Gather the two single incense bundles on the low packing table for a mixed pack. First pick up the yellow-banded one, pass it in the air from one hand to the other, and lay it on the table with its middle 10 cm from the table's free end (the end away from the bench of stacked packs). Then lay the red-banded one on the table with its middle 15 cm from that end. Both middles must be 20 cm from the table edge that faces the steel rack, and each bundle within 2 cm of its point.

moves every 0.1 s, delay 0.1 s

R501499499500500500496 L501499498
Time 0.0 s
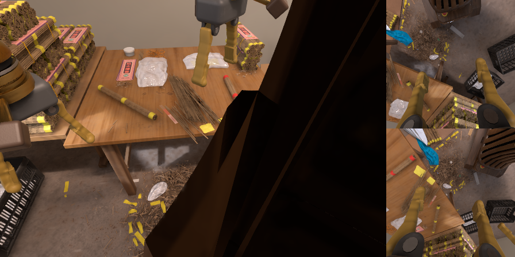C544 R512548341500600500440500420100e525419326 L446565298500600500440500420100e424474234 E447544

R497500504501500501500 L501498499502501500500
R489501511501500502491 L502495499506502500493
R477503521502500503500 L501492498511503499500
R465505532504500504492 L501488497516504498495
R457506540505499505500 L502486497520505497500
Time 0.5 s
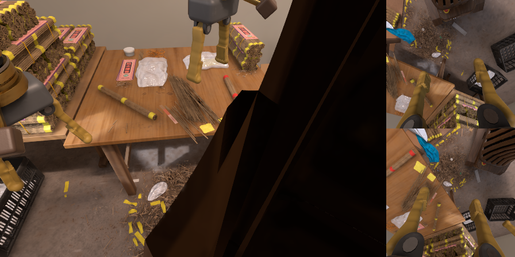C544 R506549347497600501440500420080e523421328 L446563298501600510438508422088e420471230 E447544

R452507544505499507491 L502485497522506497494
R451507545505499507500 L503484497523506497500
R451507545505500507491 L504484496522506497495
R451506545505500507500 L504483496522506497500
R451506545506500507492 L504484496522506497496
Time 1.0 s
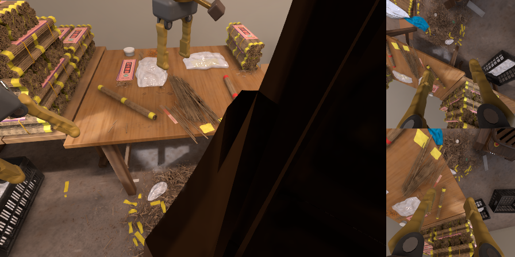C544 R485553366489599508440500420062e519431333 L446557297507591540432534435077e410468218 E447544

R452506545506499507500 L504484496523506496500
R452506544506499507494 L504484496523507496494
R455505541505499507500 L504484495523507497500
R461504536505500506500 L504484496523507497495
R473503525504500505500 L504484496522506497500
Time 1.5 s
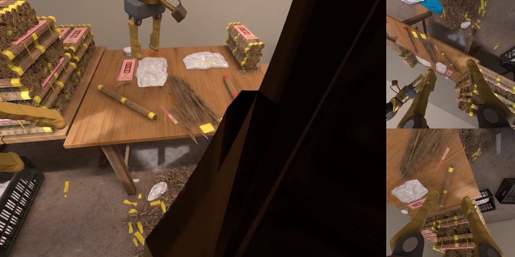C544 R466556384480597514441500419048e514444337 L447550297516573566429555456062e402478201 E447544

R485501514 L503484495522506497495
L503483495523506497500
L504483495523506497500
L503485496521506497500
L503488496517505498500
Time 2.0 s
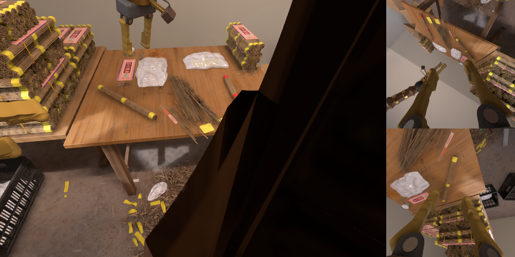C544 R461556388478596516441500419048e513448338 L448543295525549584430568481057e401493185 E447544

L502492497512503499500
L502496498506501499497
hold
L502500499501500500500
hold
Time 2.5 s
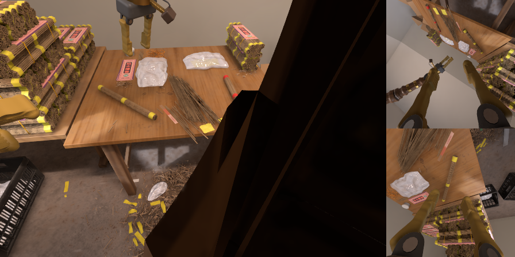C544 R461556388478596516441500419048e513448338 L448541295528540588430571490054e403499180 E447544

hold
hold
hold
hold
hold
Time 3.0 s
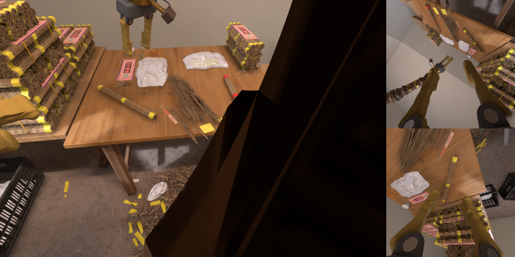C544 R461556388478596516441500419048e513448338 L448541295527539588430571490054e403499179 E447544

R502498498 L503499499
L503499498
hold
R502498498
L502500499
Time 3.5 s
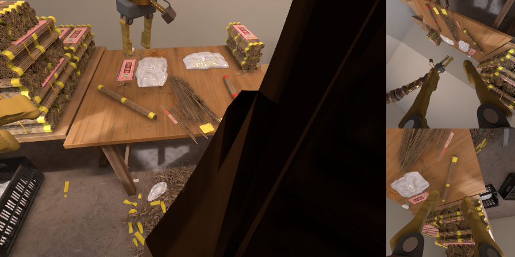C544 R462556388478596516441500419048e513448338 L448541294527539588430571490054e403499179 E447544

hold
hold
hold
R502502499e493520501 L502503499e500501506
R502508499e493526501 L502509499e500507506
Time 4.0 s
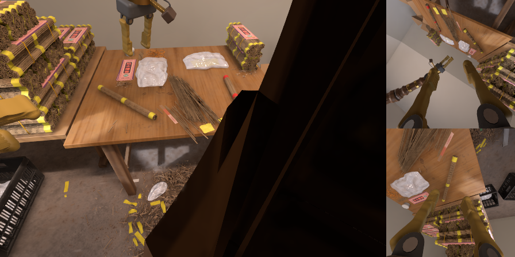C544 R462556387478596516441500419048e513448338 L448541295527539588430571490054e403500179 E447544

R502515499e493534501 L502516499e499514506
R502522499e493540501 L502523499e499520506
R501528498e492545501 L502529499e500525506
R501530498e492547501 L501532499e501527505
R501531498e492548501 L501532499e501528505
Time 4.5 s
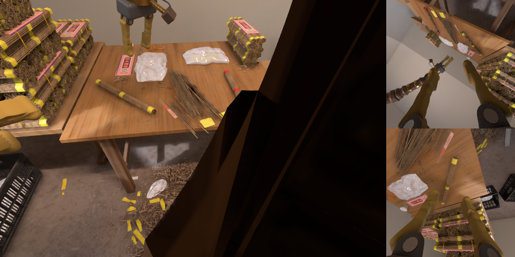C544 R458559389478596516441500419048e510451339 L445544296527539588430571490054e400502180 E447544

R502529499e493546501 L501530499e500526506
R502528499e493545501 L501528499e499525506
R502526499e493544500 L502528499e499524506
R502526498e493544500 L501528499e499525506
R502526498e493544500 L502528499e499525506
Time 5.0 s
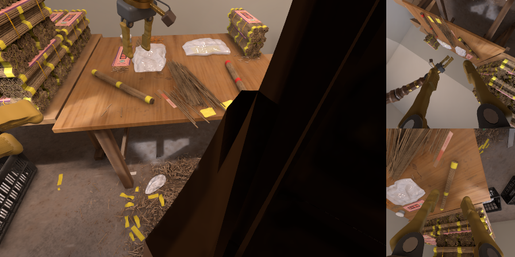C544 R461559387478596516441500419048e513450337 L448544293527539588430571490054e403501178 E447544

R501528498e493545500 L501529499e500527505
R501528499e493545500 L501528499e500526505
R501527499e493544500 L501527499e500525505
R502524499e493542500 L502525499e499523506
R502525499e493542500 L502526499e499524506
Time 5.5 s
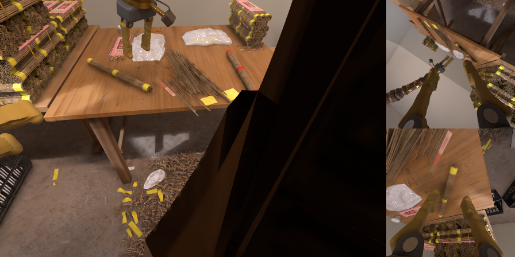C544 R464563387478596517440500420048e515455336 L449548294529539587430571491054e403506179 E447544

R501526498e493543500 L502528499e499525506
R501527498e494543500 L501528499e499526505
R501523498e494541500 L501525499e498524505
R502517499e495535500 L501518499e498519505
R502510499e495528501 L501511499
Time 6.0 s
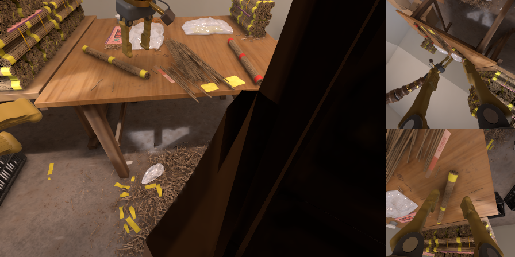C545 R465564386478596516441500419048e516456336 L451549293528539588430571490054e406507178 E447544

Re494521501
hold
hold
E564500
hold
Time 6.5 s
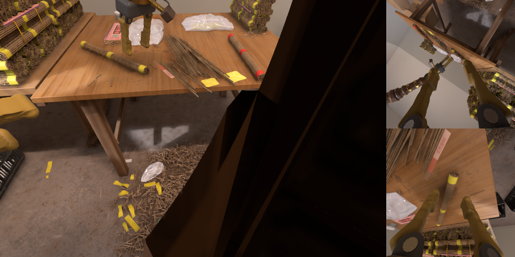C544 R460557385478596516441500420048e512449335 L446542292528539588430571491054e400500178 E449544

hold
hold
hold
hold
R500504500
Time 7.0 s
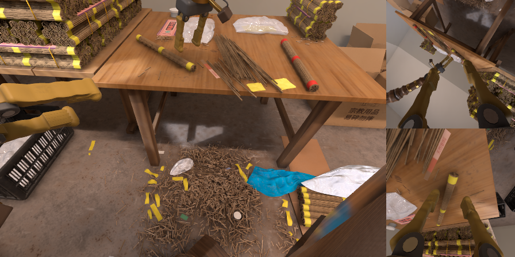C545 R501556388482596521425500434048e541448328 L467541300546539579429571506054e398500198 E460544

R499509501
R497518503
R496524505
R495529506500499500500
R495530506
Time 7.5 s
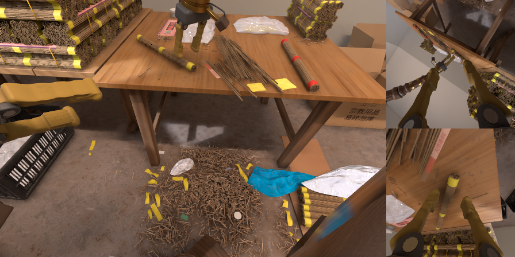C545 R500562389482596521424500434048e539454329 L468541300546539579429571506054e398500198 E460544

R496525504
R498519502
R499510501
hold
hold
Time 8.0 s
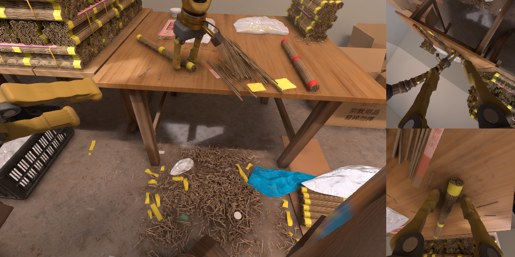C545 R499572392482596520425500434048e537466330 L468541300546539579429571506054e398500198 E460544

R501498498500500500460
R501498498500500500460
R501498498500500500460
R502498497500500500471
hold
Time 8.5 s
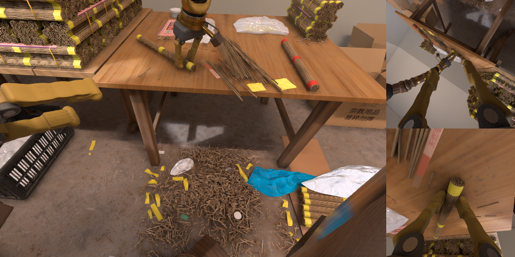C545 R498572392482596520425500434023e537466330 L468541300546539579429571506054e398500198 E460544

hold
R501498497
R501496493500502499500
R501494486499504499500
R501493473498508498500
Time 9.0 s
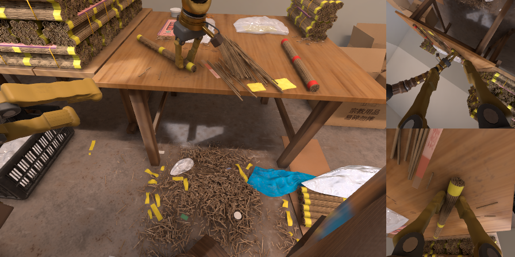C545 R499571390483596520424500435023e537464329 L468541300546539579429571506054e398500198 E460544

R501493461498512498500
R500495453499516499500
R499496450499519499500
R497498450499521500500
R495499451499522500500
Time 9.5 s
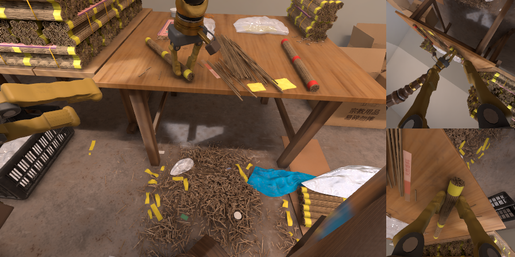C545 R498570373488597521411500454023e526451323 L468541300546539579430571506054e398500198 E460544

R494499454500523500500
R493499457500523499500
R492499460500523499500
R492499462500522500500
R492501466501521500500
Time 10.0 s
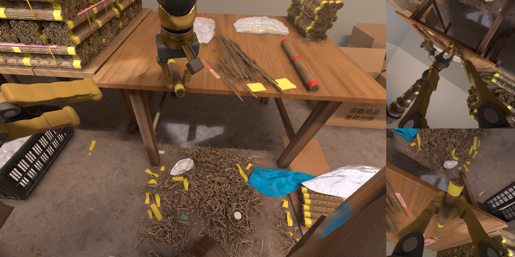C545 R495570356496597524401500485023e510446311 L468541300546539579430571506054e398500198 E460544

R493503470501519500500
R493505476502515500500
R495505482503512500500
R497504488
R499503493501504500527
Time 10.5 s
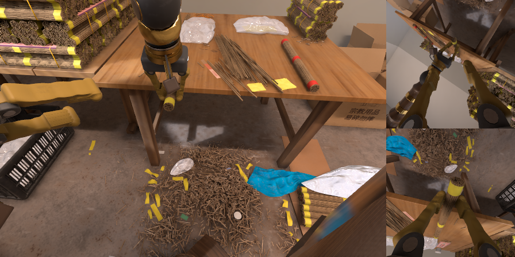C545 R492572346502596527400500507023e500448300 L468541300546539579429571506054e398500198 E460544

R500501497501502500500
hold
hold
hold
R501499499
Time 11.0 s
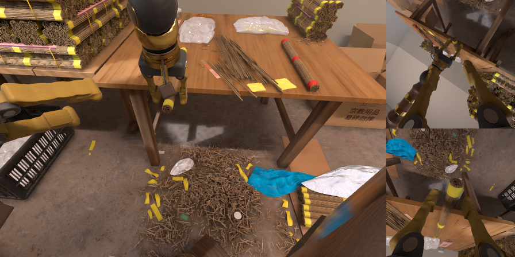C545 R492572346503596528400500509050e498449299 L468541300546539579429571506054e398500198 E460544

R501497499
R501490499
R501479501502500500500 L502500500
R502466509504500500500 L505504505
R503457519506500500500 L510511513
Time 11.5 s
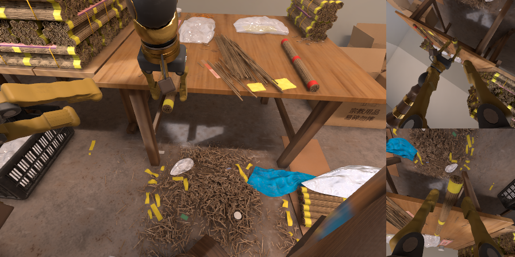C545 R492567346503596529400500509050e499444298 L468542300546539579429571506054e398500199 E460544

R504455535507500500500 L517521526
R505459548507500499500 L524530537500500500497
R506462557508500499500 L528536545
R507465560508500499500 L530539548
R506469553507500499500 L530539548500500500500
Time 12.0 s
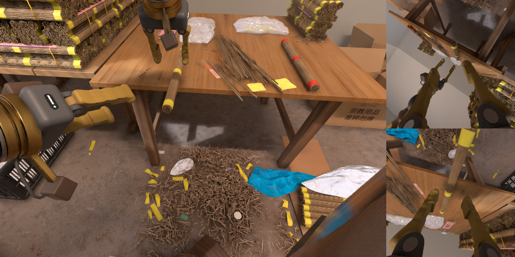C545 R493551365503592539400500508050e503437298 L477554315547539579430571507051e409509213 E460544

R506475544506500500500 L529537546
R504483528 L524531538
R503490515 L518523528
L511513516
hold
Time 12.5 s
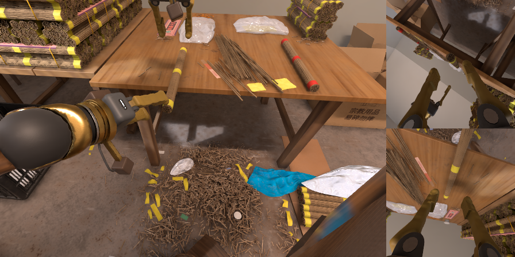C545 R494544377503590543400500508050e506437302 L486566331547539579430571507051e425515225 E460544

hold
hold
hold
L503501502499500500500
L506503506
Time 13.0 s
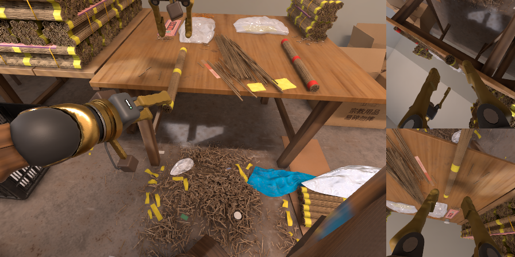C545 R494544377503590544400500508050e506437302 L486567331547539579430571507051e426516226 E460544

L509506513
L512509518
L514511521500499500500
L515511522
L513509518
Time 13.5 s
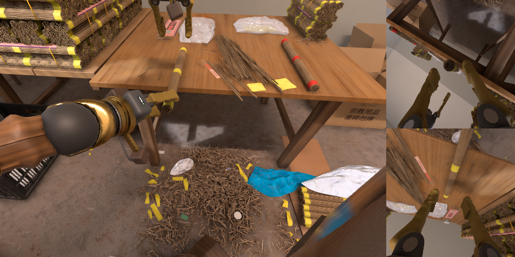C545 R494544377503590544400500508050e506437302 L490570339547540579430571506051e436516233 E460544

L510506513
L505503506
hold
hold
L501499498499500501460
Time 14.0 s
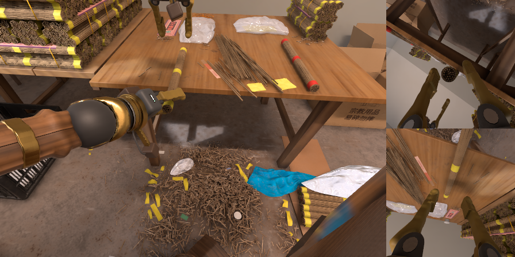C545 R494544377503590544400500508050e506437302 L493572343546540579430571506051e442516236 E460544

L501499498499500501460
L502499498500500500460
L501500497500500500461
hold
L501499497
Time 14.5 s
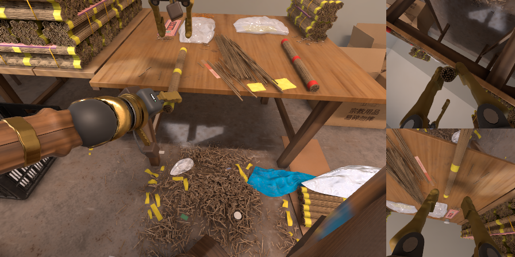C545 R494544377503590544400500508050e506437302 L493572343546540579430571505023e442516236 E460544

L501498497
L501493497
L501487498
L501477501
L501469504
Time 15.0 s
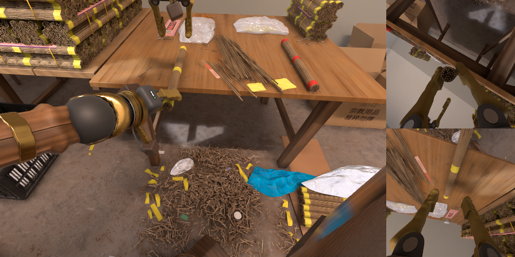C545 R494544377503590543400500508050e506437302 L493569343546541579429571505023e440513237 E460544

L502464509
L502464513
L502470513
L502477510501500500500
L501486505
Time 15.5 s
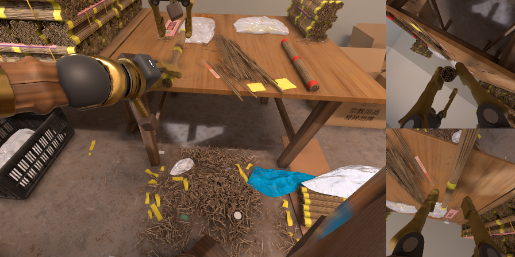C545 R494544377503590544400500508050e506437302 L493556349546540579430571505023e438503242 E460544

hold
hold
hold
hold
hold
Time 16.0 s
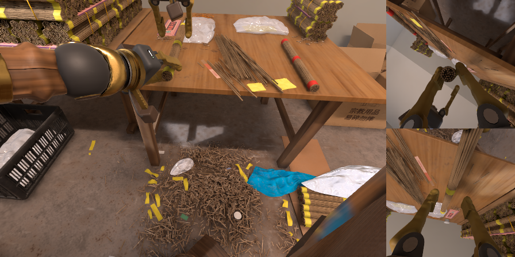C545 R494544377503590543400500508050e506437302 L493555350546540579430571505023e438502243 E460544

hold
L500499498
hold
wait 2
R501504501
R502509504
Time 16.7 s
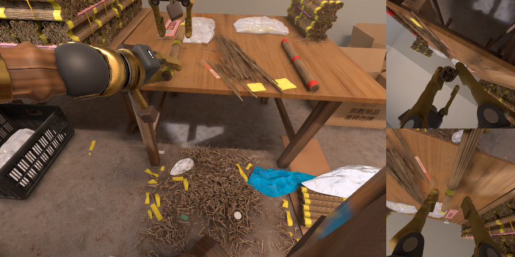C545 R494544377503590544400500508050e506437302 L493555350546540579430571505023e438502243 E460544

R502518509
R502523512
R502523512
R502519509501500499500
R502510505
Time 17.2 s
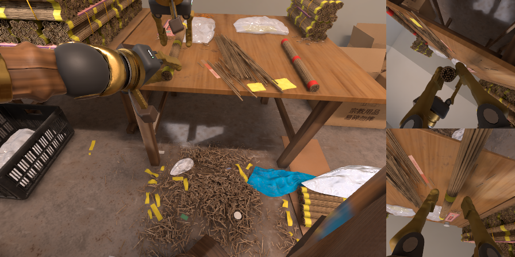C545 R495553382504590543400500508050e506445306 L493555350546540579429571505023e438502243 E460544

R501504502
hold
R501499499500500501460
R501499499500500501460
R501499499500500500460
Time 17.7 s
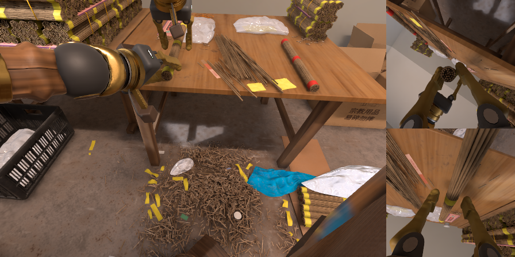C545 R494554383504590544400500508035e505447307 L493555350546540579430571505023e438502243 E460544

R501499499500500500465
hold
hold
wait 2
L501499498500500500532
hold
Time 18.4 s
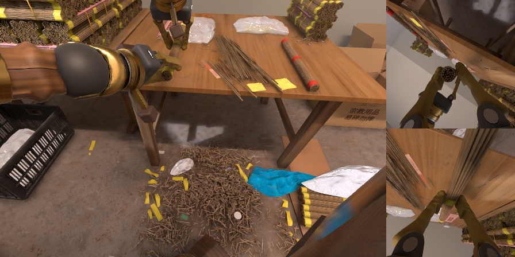C545 R494554383504590544400500508023e505447307 L493555350546540579430571505023e438502243 E460544

hold
L501500497
hold
hold
L499498494500500500507
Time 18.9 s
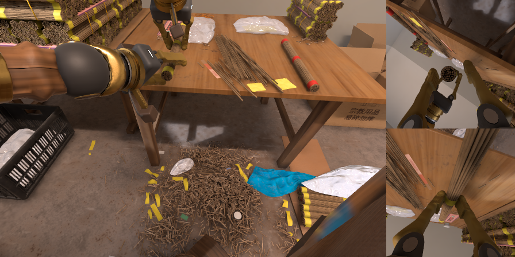C545 R494554383504590544400500508023e505447307 L493555350546540579430571505055e438502243 E460544

L495495489
R506498499 L489489479500500500518
R515498500 L482483467
R531499503 L478479459500500500526e455495473
R548500505500501500500 L476478456
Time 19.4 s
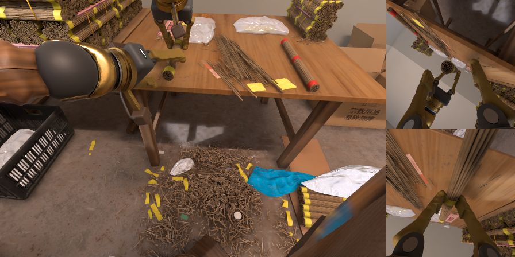C545 R497554383504590544400500508023e507446308 L489551343546540579430571505083e426500236 E460544

R561500507 L479481461500500500510
R568499508500502500500 L485486470
R571500509 L492491481
R572500509
R572500509500501500500
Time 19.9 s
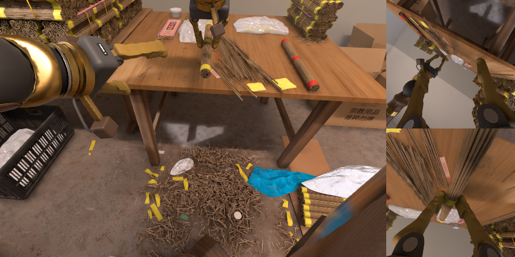C545 R521554387504590544400500510023e525441319 L481545330545540580429571505100e415499227 E460544

R572500509500502500500
R572500508
R572500509
R572500508501501500500
R572499509501501500500
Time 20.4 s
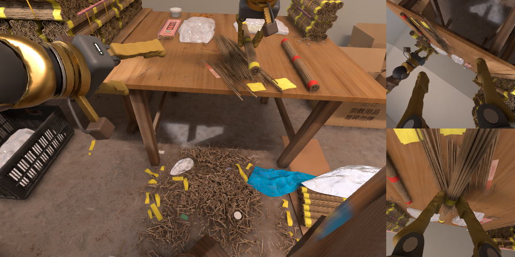C545 R551555391505590543401500511023e551439326 L481544330546540579430571505100e414499227 E460544

R572500509501502500500
R572499509
R572500508500502500500
R572499508
R572500508
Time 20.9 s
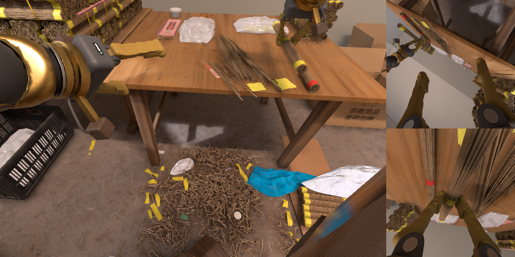C545 R580556395505590543401500513023e577443327 L481544330546540579430571505100e414499227 E460544

R571502508
R570507508501502499500
R566514508
R558517506
R546517503500501500500
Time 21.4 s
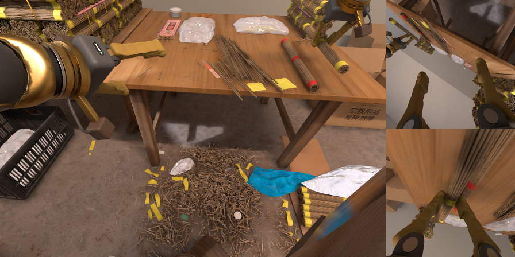C545 R608559399506590543401500515023e598455323 L481544330546540579430571505100e414499227 E460544

R531510501
R517504499
hold
hold
R501497498
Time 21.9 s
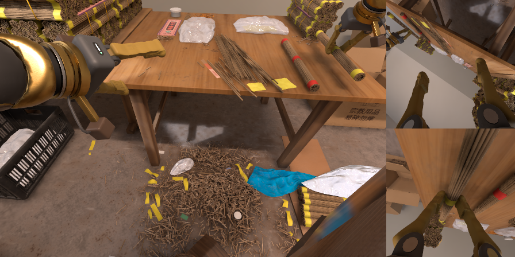C545 R618564400506590543401500515023e602462321 L481544330546540579430571505100e414499227 E460544

hold
hold
R501499498
R500503498501501500500
R500508498
R500512498
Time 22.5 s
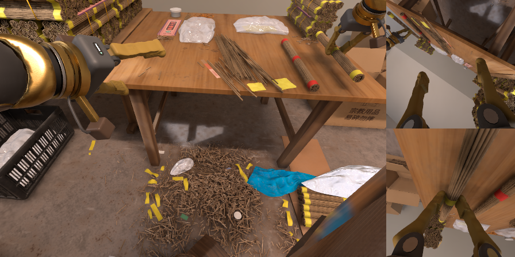C545 R618566400507590543401500516023e602463321 L481544330546540579430571505100e414499227 E460544

R500514498
R500513498
R500509498
R500504498501500499522
hold
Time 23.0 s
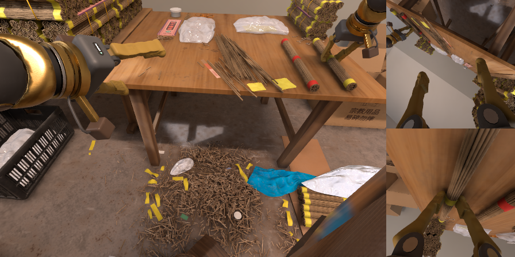C545 R618571400507590544401500516027e602468322 L481544330546540579430571505100e414499227 E460544

R500498497500500500500
hold
R501496498
R501490498
R500482498
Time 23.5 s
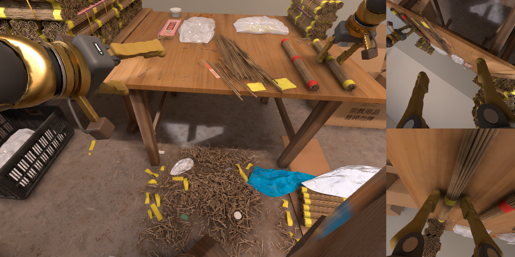C545 R618571400507590543401500516045e602468322 L481545330546540579430571505100e414499227 E460544

R498472497
R495465497
R484468495499499500500
R473476493497498500500
R462486491495497500500
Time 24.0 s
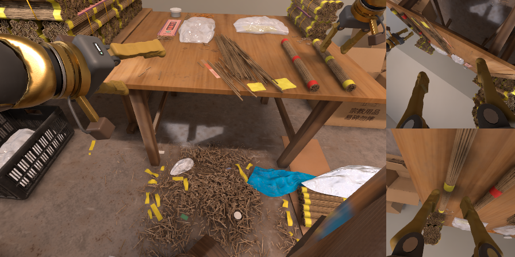C545 R613561399506590543401500515045e600457322 L481544330546540579430571505100e414499227 E460544

R455493489495496500503
R451496488495496500500
R451497488495496501500
R459497490495497501500
R469498492496498501500
